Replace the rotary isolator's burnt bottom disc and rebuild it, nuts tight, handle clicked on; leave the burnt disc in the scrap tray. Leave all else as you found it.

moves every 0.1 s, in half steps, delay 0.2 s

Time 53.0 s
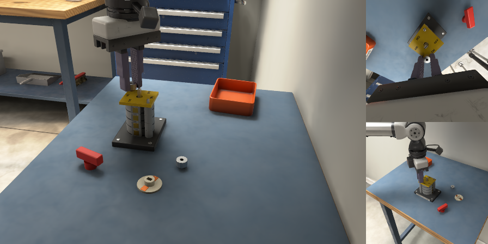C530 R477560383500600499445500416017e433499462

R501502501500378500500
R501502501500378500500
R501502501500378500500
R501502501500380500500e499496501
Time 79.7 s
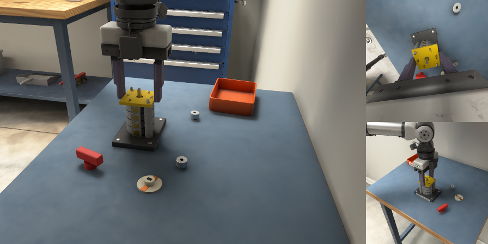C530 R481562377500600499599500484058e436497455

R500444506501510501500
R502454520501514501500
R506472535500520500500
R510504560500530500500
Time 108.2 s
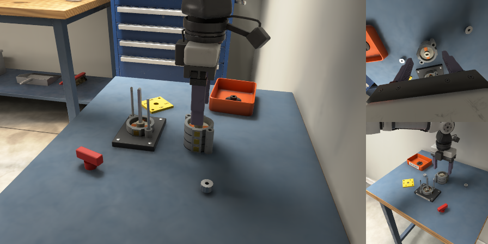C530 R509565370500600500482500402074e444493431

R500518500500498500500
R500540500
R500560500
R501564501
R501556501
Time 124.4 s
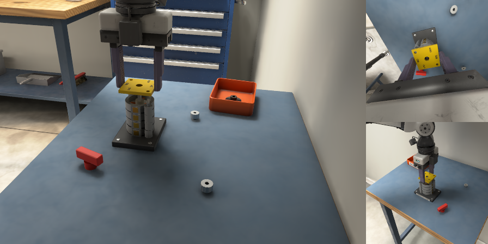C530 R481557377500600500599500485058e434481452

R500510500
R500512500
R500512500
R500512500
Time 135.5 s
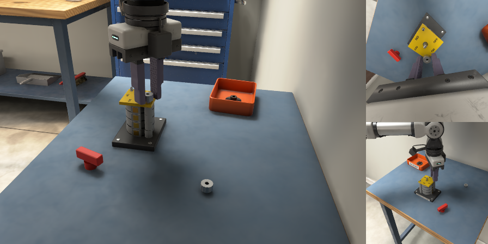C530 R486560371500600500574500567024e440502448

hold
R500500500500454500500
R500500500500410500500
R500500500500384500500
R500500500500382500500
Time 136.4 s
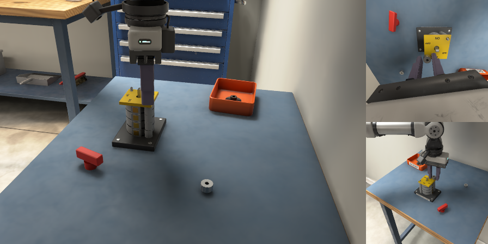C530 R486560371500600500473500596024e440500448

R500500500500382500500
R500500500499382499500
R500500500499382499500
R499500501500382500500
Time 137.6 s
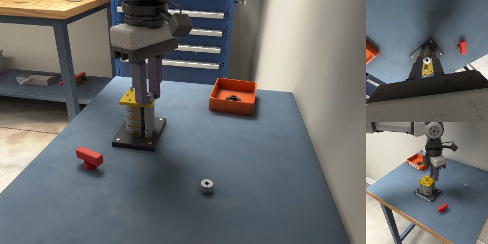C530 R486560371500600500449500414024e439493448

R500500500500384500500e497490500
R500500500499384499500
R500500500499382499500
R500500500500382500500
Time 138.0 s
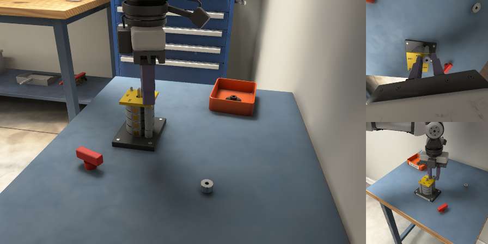C530 R486560371500600500527500404024e439490447

R500500500500382500500
R500500500500382500500
R500500500500382500500
R500500500500390500476
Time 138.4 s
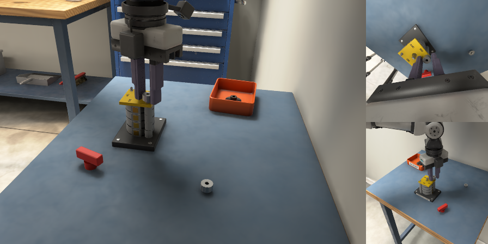C530 R486560371501600500589499454024e438487446

R501500501500422500500
R500500500500460500500
R500500500500486500500
hold
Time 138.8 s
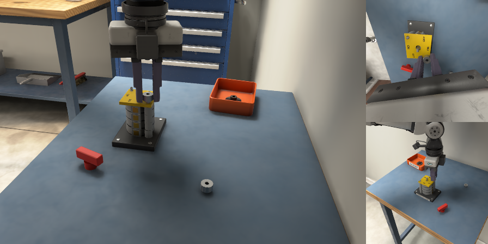C530 R486560371500600500598500518018e437483444

hold
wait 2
R500500500500546500500
R500500500500592500500
R500500500500616500500
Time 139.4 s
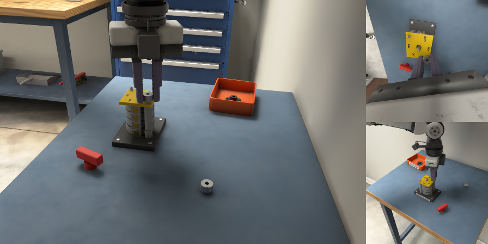C530 R486560371500600500598500520017e437482444

R500500500500618500500
R500500500500618500500
R500500500500618500500
R500500500500620500500
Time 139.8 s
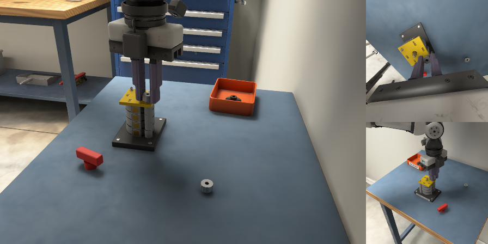C530 R486560371500600500588500452017e438486446

R500500500501620501500
R500500500501618501500
R500500500500618500500
R501500499500620500500
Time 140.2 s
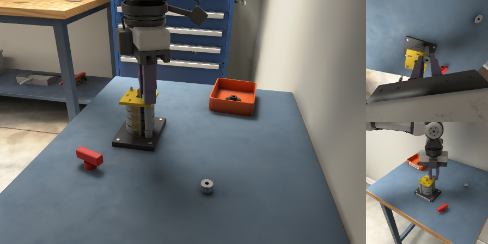C530 R486560371500600500515500401017e439491447

R501500499500620500500
R501498499500618500500
R501498499500618500500
R501498499500618500500
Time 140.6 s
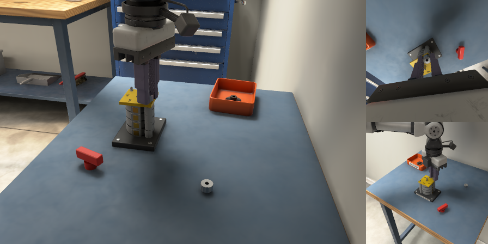C530 R486560371500600500446500416017e439493448

R501498499500620500500
R501498499500620500500
R501498499500618500500
R501498499500618500500
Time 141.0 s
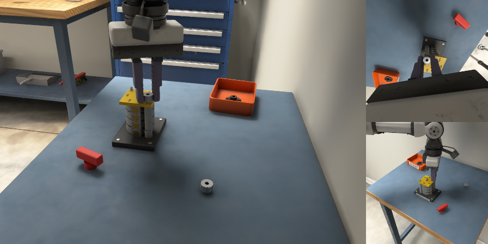C530 R486560371500600500402500482017e439496448

R500498497500618500500
R499498499500620500500
R500498500501620501500
R500498500501618501500
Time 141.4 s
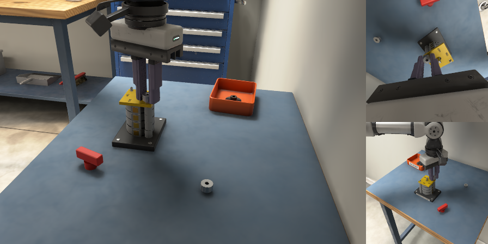C530 R486560371500600500420500560017e440498448

R500498500500618500500
R499498499500618500500
R499498499500620500500
R500498500501620501500
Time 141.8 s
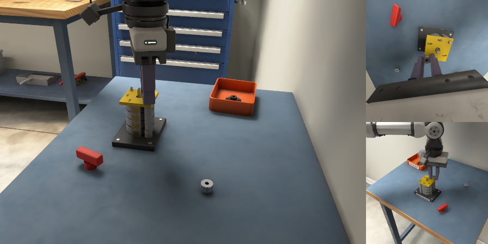C530 R486560371500600500489500599017e440500448

R500498500501612501510
R500498500500572500506
R500498500500530500500
hold
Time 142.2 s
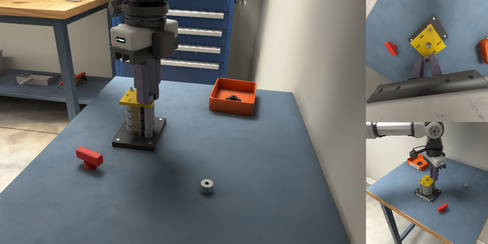C530 R486560371500600500565500576017e440501448

R500500500500500500500
hold
R500500500
hold
hold
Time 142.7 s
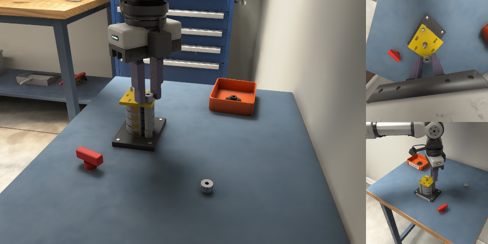C530 R486560371500600500574500567023e440502448

R500500500500454500500
R500500500500408500500e500502500
R500500500500382500500
R500500500500380500500
R500500500500380500500
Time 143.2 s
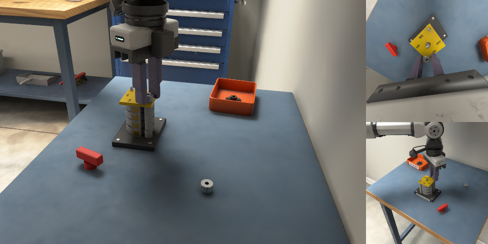C530 R486560371500600500552500586023e440501448

R500500500500380500500
R500500500500380500500
R500500500500380500500
R500500500499380499500
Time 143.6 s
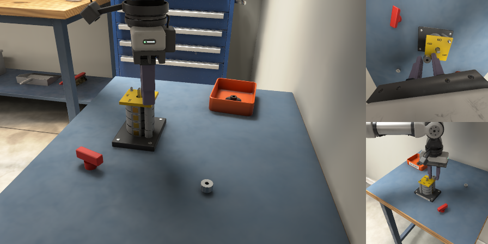C530 R486560371500600500472500596023e440500448

R500500500499380499500
R500500500500380500500
R500500500500380500500
R500500500500380500500e499494501
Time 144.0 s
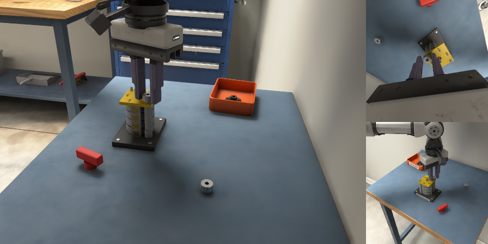C530 R486560371500600500410500544023e440498448

R500500500500380500500
R500500500500380500500
R500500500500382500500
R500500500499382499500
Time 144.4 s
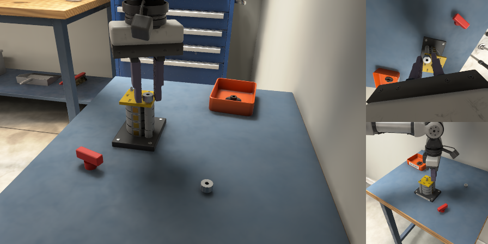C530 R486560371500600500407500463023e439496448

R500500500499380499500
R500500500500380500500
R500500500500380500500
R500500500500380500500
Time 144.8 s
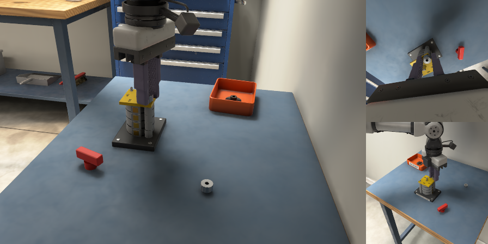C530 R486560371500600499464499407023e439493448

R500500500500380500500
R500500500500380500500e499488496
R500500500500380500500
R500500500500380500500
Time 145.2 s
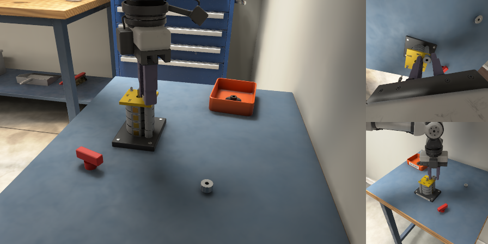C530 R486560371500600500545500411023e439489447

R500500500500386500477
R500500500500420500500
R500500500500460500500
R500500500500486500500
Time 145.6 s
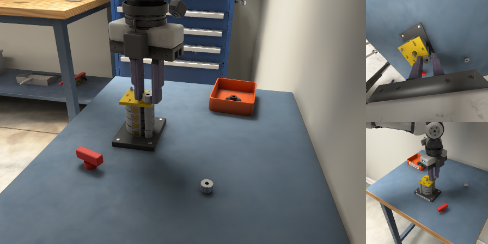C530 R486560371500600500598500479023e438485446

hold
hold
hold
hold
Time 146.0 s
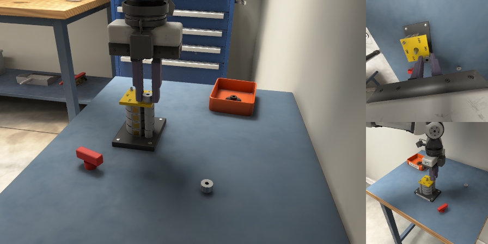C530 R486560371500600500599500490018e438485445

R500500500500548500500
R500500500500594500500
R500500500500620500500
R500500500500620500500
R500500500500620500500
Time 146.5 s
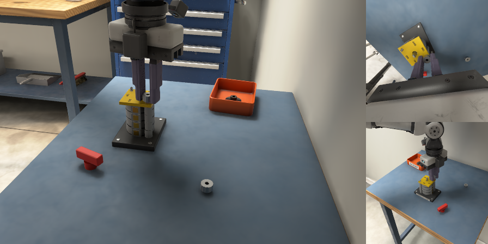C530 R486560371500600500582500443018e438488446

R500500500500620500500
R500500500500622500500
R501500499500622500500
R501500499500622500500
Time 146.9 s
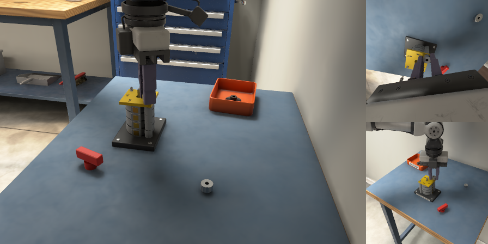C530 R486560371500600500512500401018e439491447

R501500499500620500500
R501498499500620500500
R501498499500622500500
R501498499500622500500
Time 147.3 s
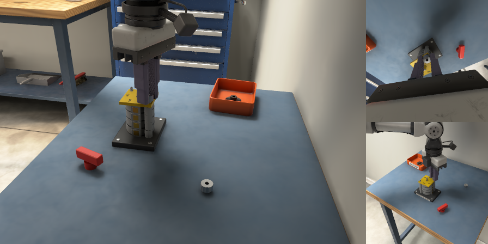C530 R486560371500600500443500418018e439494448

R501498499500622500500
R501498499500620500500
R501498499500620500500
R500498497500620500500
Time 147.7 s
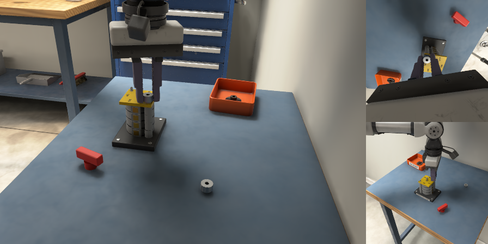C530 R486560371500600500400500498018e439497448

R500498497500622500500
R500498497500622500500
R499498499500622500500
R499498499500622500500
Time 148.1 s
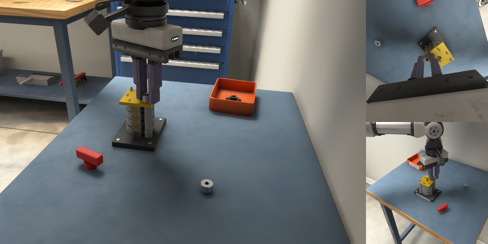C530 R486560371500600500432500573018e440499448

R499498499501622501500
R499498499501620501500
R499498499500620500500
R500498500500622500500
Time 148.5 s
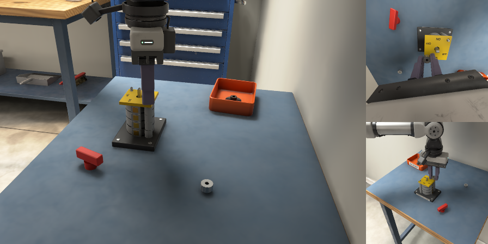C530 R486560371500600500498500600018e440500448

R500498500500614500510
R500498500500574500506
R500498500500532500500
hold
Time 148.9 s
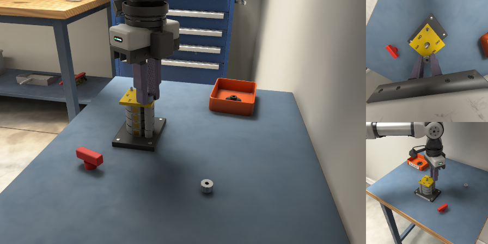C530 R486560371500600500570500571017e440502448

hold
hold
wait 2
R500500500500454500500
R500500500500408500500
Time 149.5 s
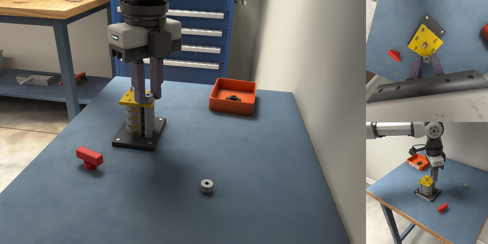C530 R486560371500600500575500567023e440502448

R500500500500382500500e500500500
R500500500500380500500
R500500500500380500500
R500500500500380500500
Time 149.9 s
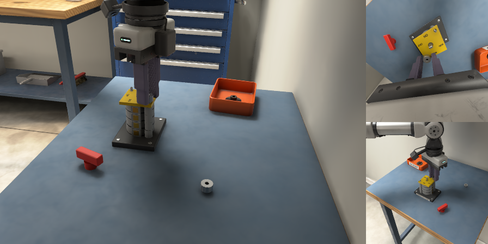C530 R486560371500600500533500594024e440501448

R500500500500380500500
R500500500500380500500
R500500500500380500500
R500500500499380499500
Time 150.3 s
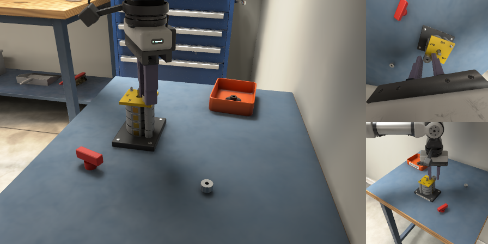C530 R486560371500600500453500588024e440500448

R500500500499380499500
R500500500500380500500
R500500500500380500500
R500500500500380500500
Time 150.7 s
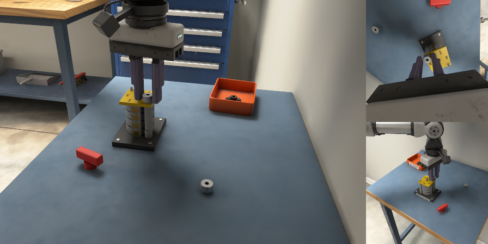C530 R486560371500600500403500525024e440498448

R500500500500380500500
R500500500500380500500e500494497
R500500500499380499500
R500500500499380499500
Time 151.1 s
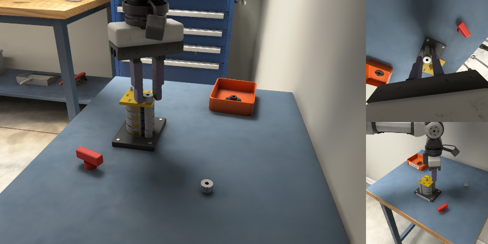C530 R486560371500600500417500445024e439495448

R500500500500380500500
R499500499500380500500
R500500500500380500500
R500500500500380500500
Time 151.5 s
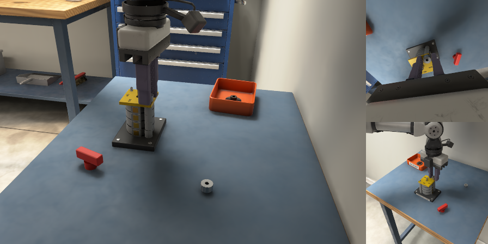C530 R486560371500600499484500401024e439493448

R500500500500380500500
R500500500500380500500
R500500500500380500500
R500500500500388500477e497486497
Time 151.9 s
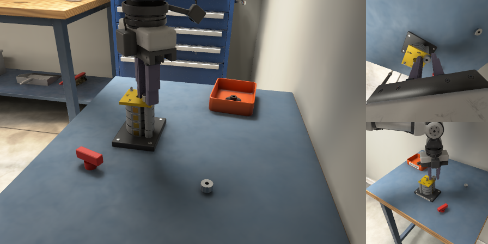C530 R486560371500600500562500422024e438489447

R500500500500422500500
R500500500500458500500
hold
hold
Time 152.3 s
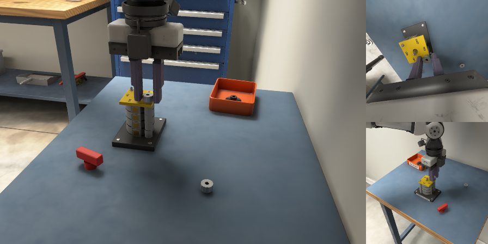C530 R486560371500600500599500483023e438486446

hold
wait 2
R500500500500546500500
R500500500500592500500
R500500500500618500500
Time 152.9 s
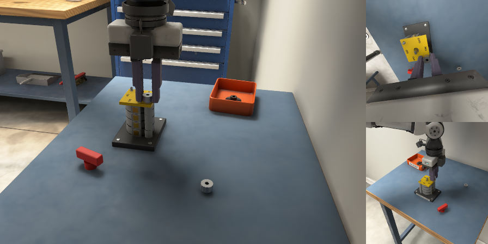C530 R486560371500600500599500488018e438486446

R500500500500620500500
R500498500500622500500
R500498500500622500500
R500498500500622500500
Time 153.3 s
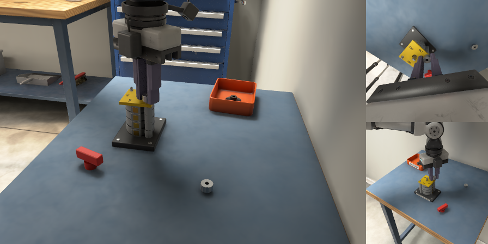C530 R486560371500600500569500427018e438489447

R501498499500622500500
R501498499500620500500
R501498499500620500500
R501498499500622500500
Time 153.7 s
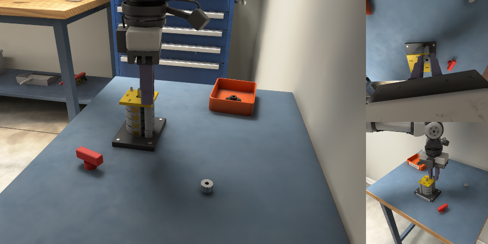C530 R486560371500600500491500400018e439493448

R501498499500622500500
R501498499500620500500
R501498499500620500500
R501498499500622500500
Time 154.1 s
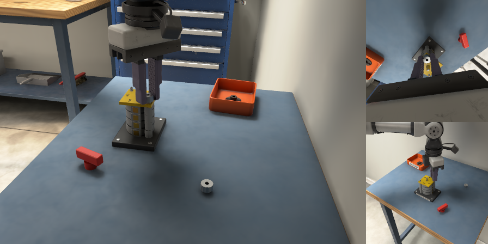C530 R486560371500600500414500448018e439496448

R501498499500622500500
R501498499500622500500
R500498497500620500500
R500498497500620500500
